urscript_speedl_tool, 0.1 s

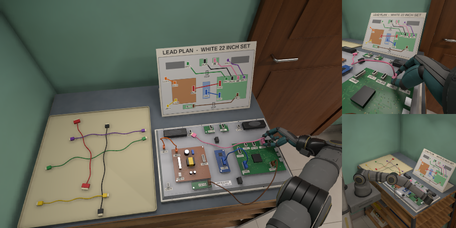R 369 701 379, -69 73 0, -14 -14 98, 5, tips 12 27 104, 13 51 105, 5 37 52. Base. Camera 1601, 0 81 59, 100 0 0

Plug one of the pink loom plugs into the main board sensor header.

speedl(in_tool([0.000, 0.000, 0.000, 0.00, 0.00, 0.00]), a=5)
rq_move(239)
set_thumb([-0.009, -0.011, 0.000])
set_index([0.000, 0.022, 0.001])
set_middle([0.000, 0.000, 0.000])
set_base([0.000, 0.000, 0.00])
